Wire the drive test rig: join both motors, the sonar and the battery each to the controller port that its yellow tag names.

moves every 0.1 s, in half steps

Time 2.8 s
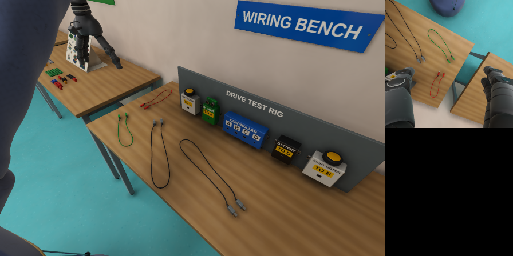C542 R399576442500600501405500531152t500408677i515590678m485590678e459474347

R496498499
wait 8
R499498498t500501500i500499500m500499500
R500502500500494500500t500509500i500491500m500491500
R503508503500486500500t500512500i500488500m500488500
R509518507500476500500t500511499i500489499m500489499
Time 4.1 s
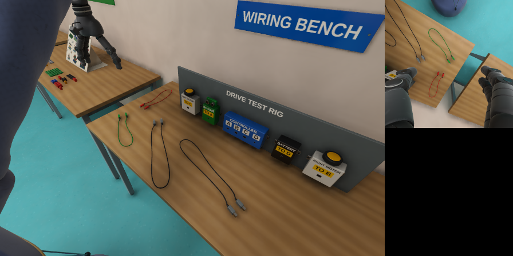C542 R400577442500600500404500527142t500417677i515581679m485581679e459474347

R512528510500466500500t500508499i500490499m500490499
R516536511500458500500t500506500i500489500m500489500
R518538511500452500500t500506500i500488500m500488500e500508508
R519540512502450501500t500506500i500488500m500488500e498508508
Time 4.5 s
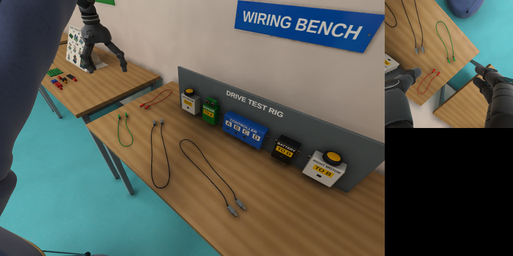C542 R404585445500600500400500496119t500426677i515568678m485568678e459476349

R517540513502450501500t500507500i500488500m500488500
R517540513502450501500t500508500i500488500m500488500
R519540514502452501500t500509500i500495500m500495500
R519540512501452498500t500509500i500495500m500495500
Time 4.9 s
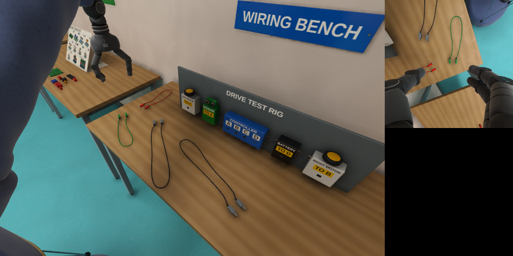C542 R408594448499600500409499459097t500436677i515555678m485555678e459478350

R519540512501450498500t500509500i500496500m500496500e501522519
R517540513502450501500t500510500e514532523
R519542514502452501500t500505500i500493500m500493500e522540525
R519540514500452500500t500499500i500499500m500499500e519542526
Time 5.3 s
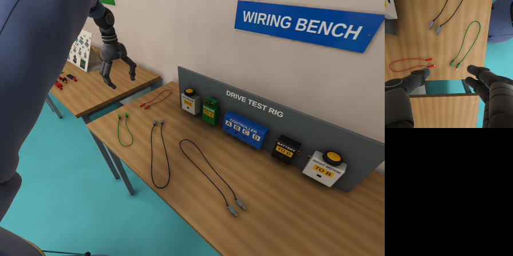C542 R413604451499600500431500428081t500446677i515550678m485550678e461483354

R519540514500450500500t500504500i500497500m500497500e518544526
R517540513502450501500t500502500i500502500m500502500e516542523
R519540512502452501500e519544522
R519540512500450500500e516544523
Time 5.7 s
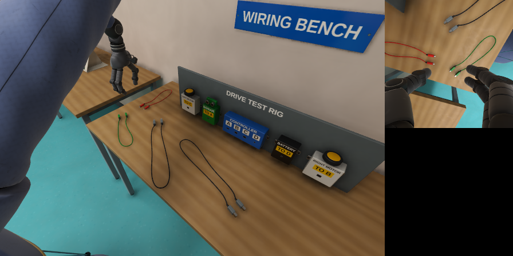C542 R418614455499600500463499407079t500448677i515549678m485549678e465491358

R519540514501450498500e516546523
R519542514502450499500e514546523
R517542513500450500500e508536517
R519540514500452500500e509540519
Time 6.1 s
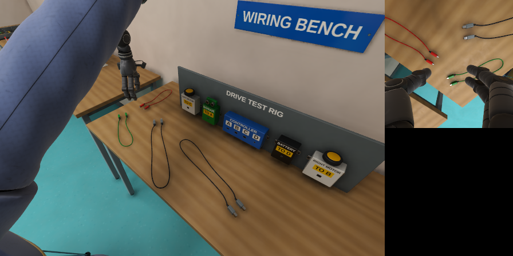C542 R422622457499600500496500400080t500448677i515550678m485550678e468500362

R519538514502452501500e511542520
R519542512502450501500e515548519
R519540512502450499500e511546520
R519540514501450498500e509548519
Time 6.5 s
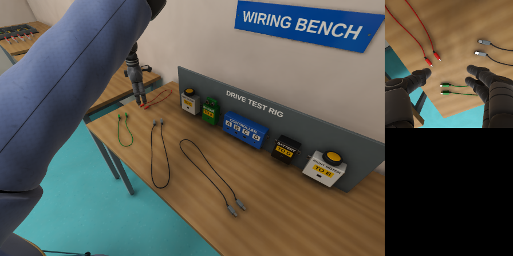C542 R427633461500600500538500407080t500448677i515550678m485550678e471508366

R517538513500452500500e505544518
R519540514500452500500e504540516
R518540511502452501500e506542516
R516536511502454501500e504536514
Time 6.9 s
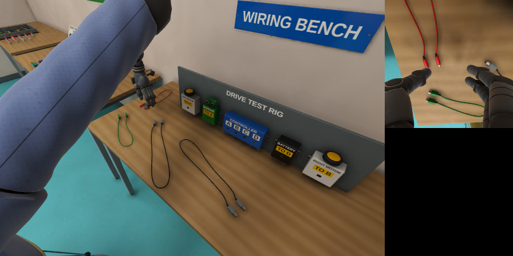C542 R432642465499600500569500428080t500448677i515550678m485550678e473516369

R516530511500460500500e502536513
R510520507501472498500e503534511
R505512504502484499500e506528508
hold
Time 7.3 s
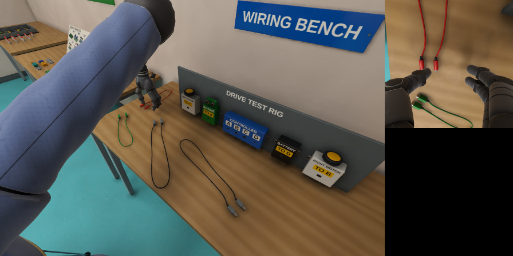C542 R435648467500600500584500445080t500448677i515550678m485550678e474522370

R498498499500498500500
hold
hold
hold
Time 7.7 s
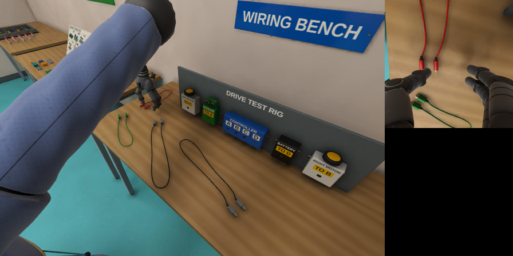C542 R435648467500600500584500446080t500448677i515550678m485550678e474522370

hold
R497496497
R495494496
hold
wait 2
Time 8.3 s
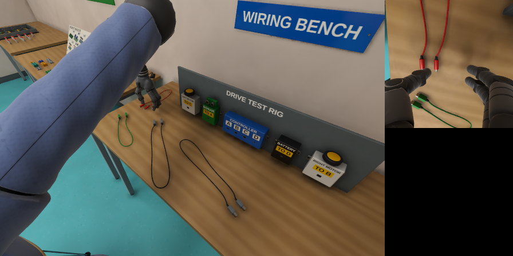C542 R434648466500600500584500446080t500448677i515550678m485550678e474522370

R498502506
R499504512
R497506512500498500500
R497506510
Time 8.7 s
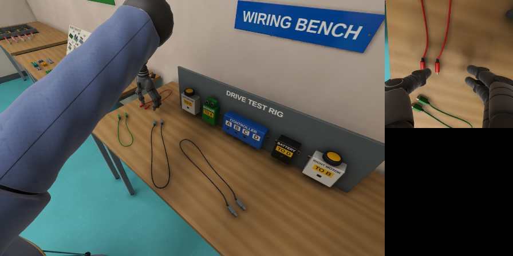C542 R434649469500600500585500447080t500448677i515550678m485550678e472523371

R498506506
R499508504
R498512501
R498516499
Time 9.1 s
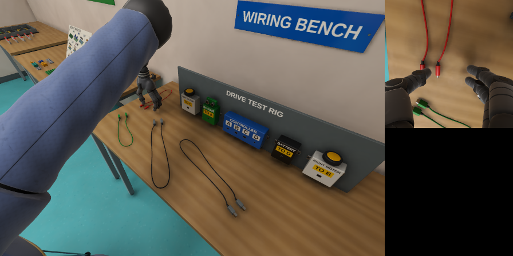C542 R435652470500600500585500447080t500448677i515550678m485550678e472525373

R498518499
R496516499
R491508502
R488500505
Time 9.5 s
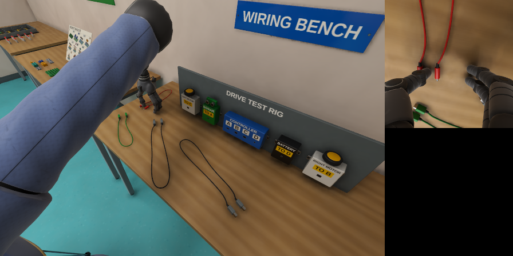C542 R434655470500600500585500447080t500448677i515550678m485550678e471527374

R481496509
R473496513
R471498515
R473498515
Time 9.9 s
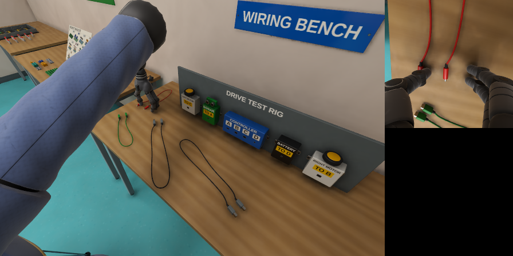C542 R429655473500600500585500447080t500448677i515550678m485550678e467528376

R473498513
R478496510
R486496504
hold
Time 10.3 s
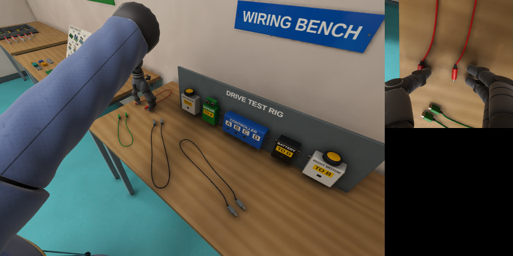C542 R425655475500600500585500447080t500448677i515550678m485550678e462529378

R498498499
hold
hold
hold
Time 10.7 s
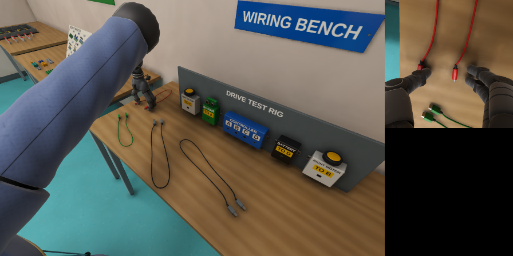C542 R425655476500600500585500447080t500448677i515550678m485550678e462530378

R504494499501492498500t500508494i500492493m500492493
R508494500501486498500t500512488i500488487m500488487
R510494501502486501500t500512487i500487484m500487484
R511494499500488500500t500512490i500497498m500497498e508514500
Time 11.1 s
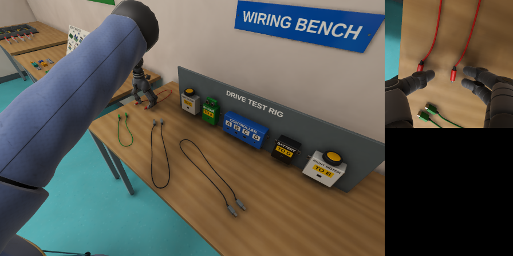C542 R427655476500600500589500454055t500460666i515537666m485537666e463528377

R509494498500488500500t500511498i500495501m500495501e508518502
R506496500500490500500t500498501i500496496m500496496e503516503
R504494499500492500500t500495499i500497493m500497493e499512504
R504492499500492500500t500496497i500499495m500499495
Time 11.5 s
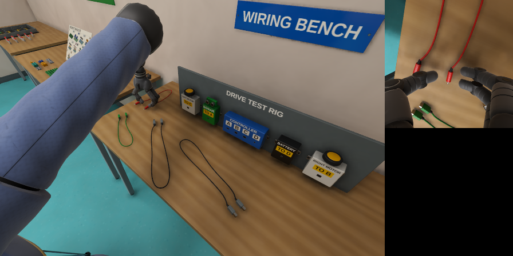C542 R429654476500600500592500461046t500464663i515532662m485532662e465530377

Rt500501495i500500498m500500498
R502496499501496498500t500503497
R501506498t500503501i500496499m500496499
R498514499500500500500t500510499i500491497m500491497
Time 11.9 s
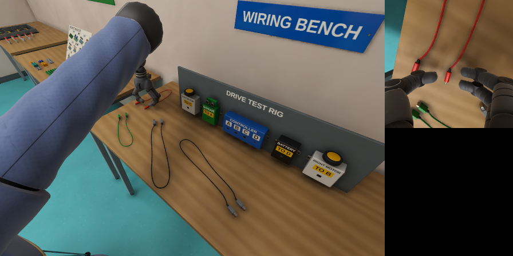C542 R430654476500600500593500464044t500465659i515532660m485532660e465530377

R498520499t500501500i500499500m500499500
R498520499i500503501m500503501
R497518497t500496500
R497518497
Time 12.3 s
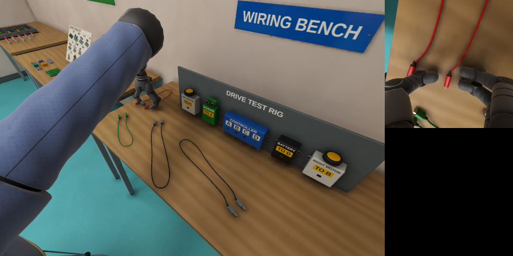C542 R430659476500600500593500464041t500467659i515531660m485531660e465533378

R498510499
R498502499
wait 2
Rt500508500i500495500m500495500
hold
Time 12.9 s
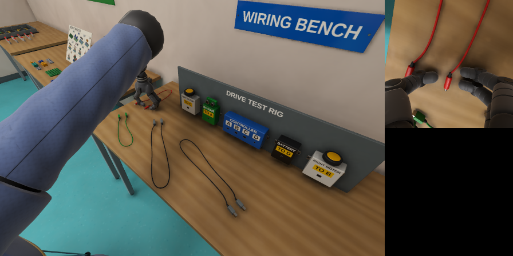C542 R430660476500600500593500464040t500468659i515531660m485531660e465534378

hold
Ri500496500m500496500
Ri500496501m500496501
Ri500496501m500496501
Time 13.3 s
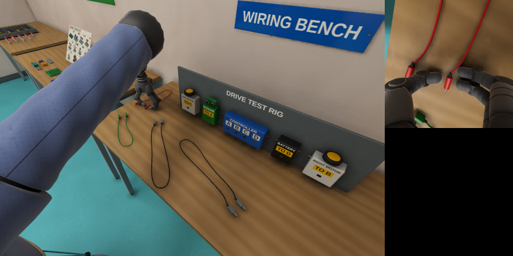C542 R430661476500600500593500464028t500475658i515525659m485525660e465534378

Rt500502500i500496500m500496500
Rt500503500i500495500m500495500
Rt500503500i500495500m500495500
Rt500503500i500496500m500496500
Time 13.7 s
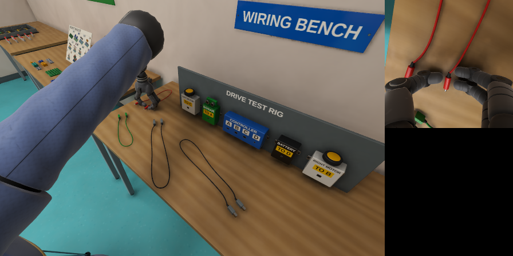C542 R430661476500600500593500464020t500477658i515520660m485520660e465534378

Rt500503500i500496500m500496500
Rt500503500i500496500m500496500
Rt500504501i500496501m500496501
Ri500496501m500496501
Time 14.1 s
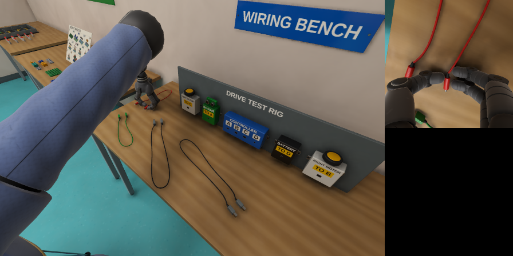C542 R430661476500600500593500464012t500480658i515516660m485515660e465534378

Rt500504500i500496500m500495500
Rt500499500i500495500m500495500
Ri500495500m500501500
Ri500495500m500501500
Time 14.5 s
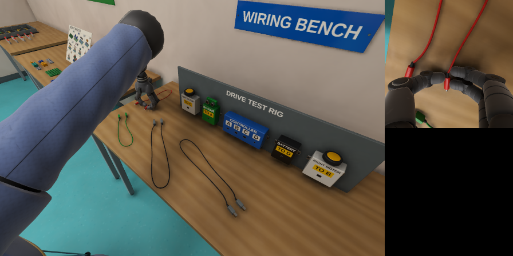C542 R430660476500600500593500464009t500481659i515512660m485512660e465534378

Ri500495500
Ri500495500
Ri500495500
Ri500495500
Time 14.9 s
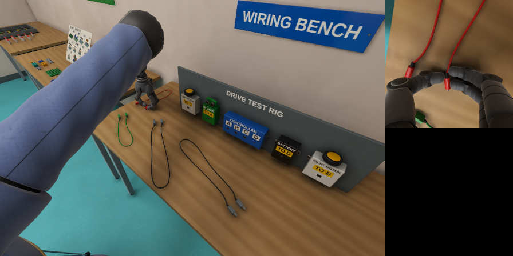C542 R430660476500600500593500464008t500480659i515508660m485514660e465534378

Rt500502500i500499500m500499500
Rt500510496i500494496m500493497
Rt500517491i500489492m500487493
Rt500521487i500484489m500483490
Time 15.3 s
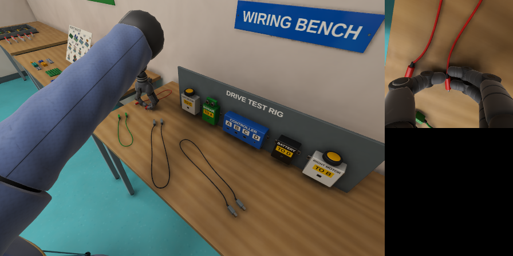C542 R430661476500600500593500464004t500483658i515506659m485513660e465534378

hold
Rt500518489i500485491m500482491
hold
Rt500518489
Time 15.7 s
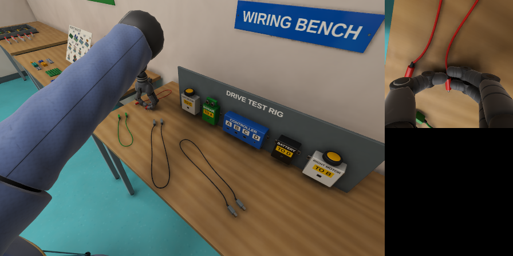C542 R430661476500600500593500464001t500485657i515505659m485513660e465534378

hold
hold
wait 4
R496498499
R496494499
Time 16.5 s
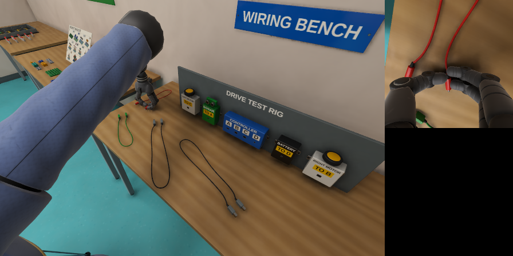C542 R430660476500600500593500464001t500485657i515505659m485513660e465534378

R499486498
R499478496t500517490
R505472491501506498500t500514492i500488493m500485492
R512472481501516498500t500513493i500489494m500486493
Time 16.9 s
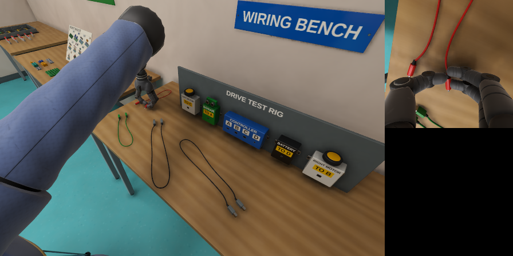C542 R431656475501600501592500461002t500485657i515505660m485513661e466531377

R523472469501526498500
R534476456501536496500
R540478447501544496500t500515491i500488492m500485491
R544482442499548496500t500517490i500486491m500483490
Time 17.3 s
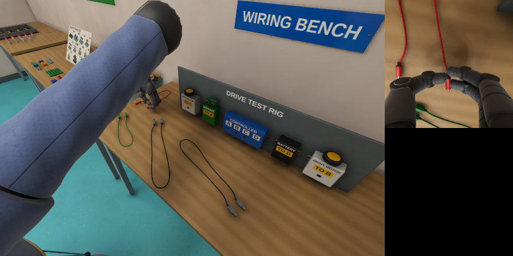C542 R439651465503600501576499436002t500485657i515505660m485513661e478528370

R544482440499550496500t500519489i500485490m500481489
R544482440501550496500t500519488i500484489
R546482442501550496500t500519488
R546484440501550496500
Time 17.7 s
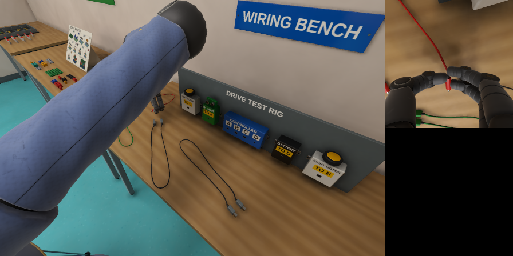C542 R450648452506600501546498411001t500486657i515505660m485513661e492527361

R544484442501548496500
R546486442501548496500e545492461
R546486440501548498500e534472460
R544486440501548498500e537476457
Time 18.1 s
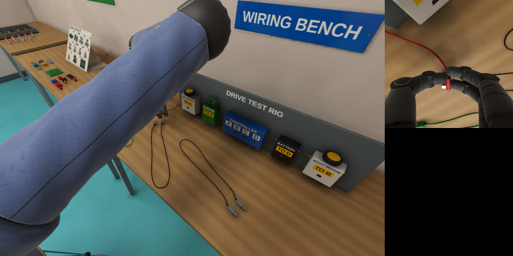C542 R460646439508600500511500401001t500486657i515505660m485513661e503523351

R544486442501548498500e544494456
R546490440501550496500
R548488441503550497500
R546488440502548499500e540488449
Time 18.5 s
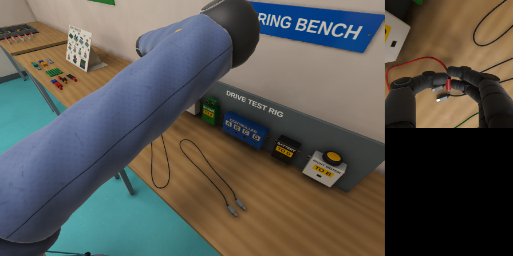C542 R470644428509600500478502403001t500486657i515505660m485513661e514523340

R547490439502548499500e531476449
R545490438502550499500e538490446
R547492437502550499500e546508442
R551492440502550499500e546514440
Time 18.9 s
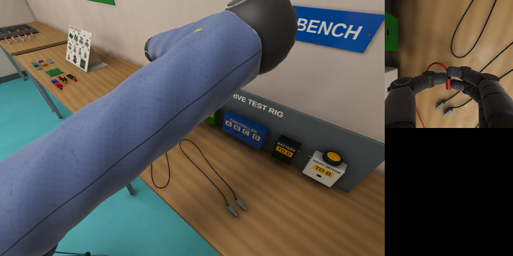C542 R482642413509600499439505421001t500486657i515505660m485513661e523519326

R549492439502550499500e547516437
R547492439504548499500e546516434
R547494437504548499500e542518435
R549496437502550499500e540518432
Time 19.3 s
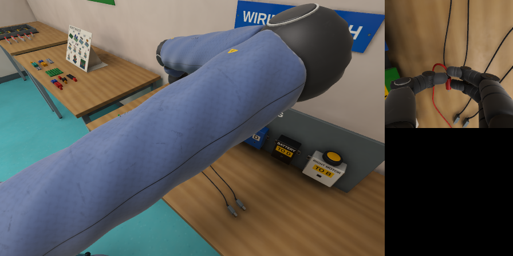C542 R494642399509600499414507449001t500486657i515505660m485513661e533522311

R549496439502550501500e539520430
R549496439504548501500e536516427
R550498435504548499500e527498427
R550498435504550499500e525500426
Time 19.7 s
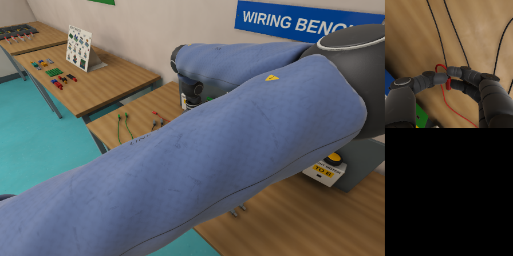C542 R505642385508600500401508485001t500486657i515505660m485513661e541524294

R550498435504550501500e529518421
R552500434503550503500e531530415
R553502432503550503500
R550502433504548501500
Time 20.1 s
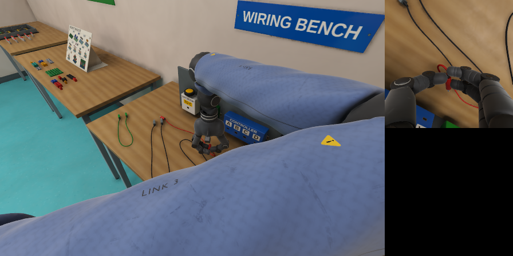C542 R517642371505600501403505524001t500486657i515505660m485513661e548529275

R550502435504548501500
R550502435504550501500
R551504440503548503500e514540417
R553506447503544503500e509538426
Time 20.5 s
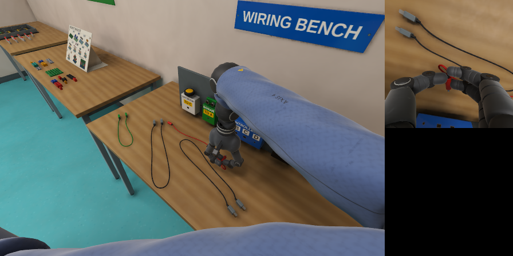C542 R529644358503600503418501557001t500486657i515505660m485513661e552538255

R556506470503536503500t500518489i500485490e506534452
R558506500502526501500t500515491i500487492m500484491e502516484
R561506532500516500500t500514492i500488493m500485492e500496521
R564504558m500484491e498486551
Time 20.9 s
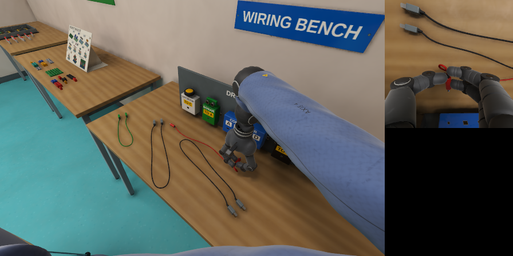C542 R543646360502600503429499571001t500485658i515505660m485513661e553542250

R564502568501502498500i500487492e496490563
R556502566t500517490i500486491m500482490
R543502552t500519488i500484489m500481489
R527498535m500480489
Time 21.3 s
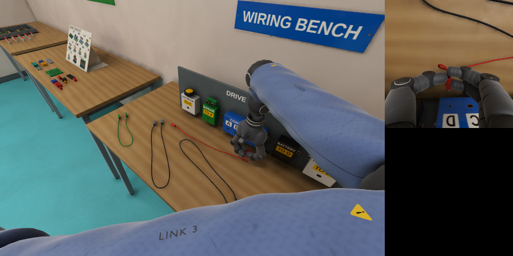C542 R555647373502600503430499571001t500486658i515505660m485513661e552539263

R513498518t500519488
Rt500518489i500485490m500481489
Rt500515491i500487492m500484491
Rt500514492i500488493m500485492
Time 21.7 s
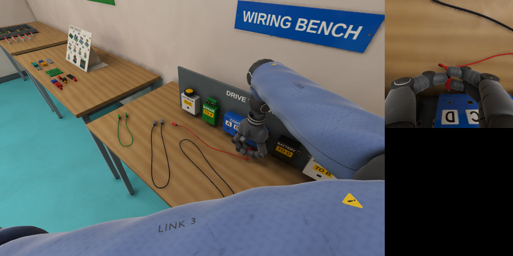C542 R556647375502600503430499571001t500485658i515505660m485513662e551539266

R498496499
Ri500488492
hold
hold
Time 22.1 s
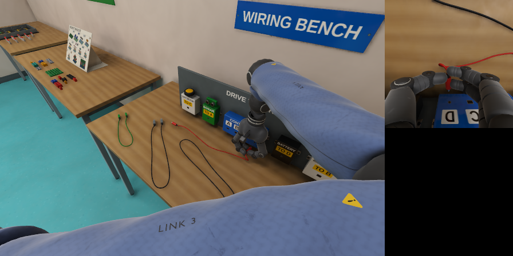C542 R556647375503600503430499571001t500485658i515505661m485513662e551539266

R502492507498498499500
R508490515498498501500
R510492517
R510494515498500501500
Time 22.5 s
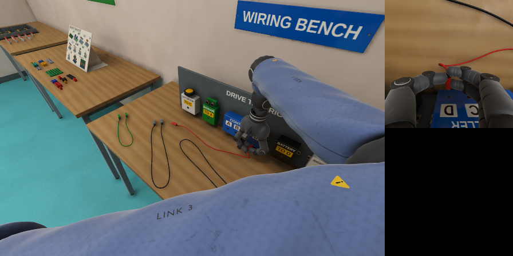C542 R558646378502600502429500570001t500485658i515505661m485513662e551538269

R511494513
R511494512
R509496511
R509496513
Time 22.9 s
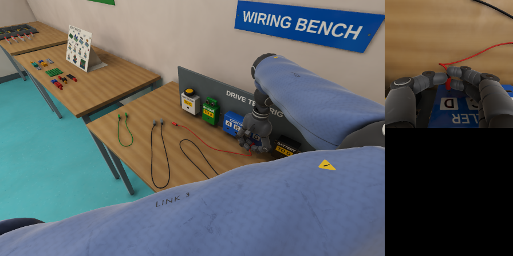C542 R561646381501600501429500570001t500485658i515505661m485513662e550537273

R509496513
R511496513
R513496514t500516490i500486491m500483490
R512496516t500518489i500485490m500481489
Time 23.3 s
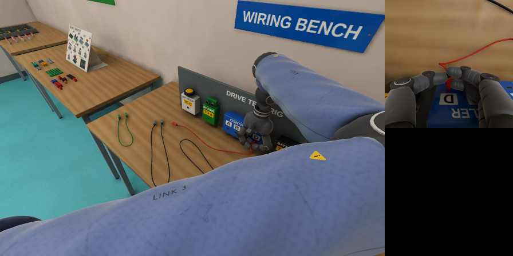C542 R563646383501600501429500570001t500485658i515505660m485513662e549537276

R513496514t500520487i500483488m500480487
R511496513
Ri500483489e496494515
Rm500480488
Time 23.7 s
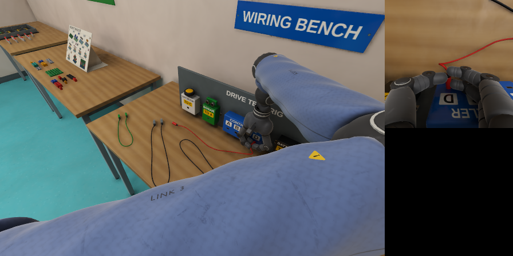C542 R563646383502600502428500570001t500485658i515505660m485513662e549537276

hold
hold
R506494508
R503494505
R500494500
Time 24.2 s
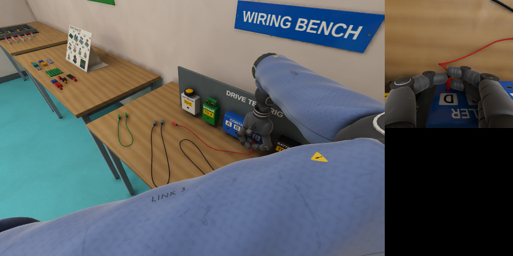C542 R563646383502600502428500570001t500485658i515504660m485513662e549536276

R497494497
R497494497
hold
hold
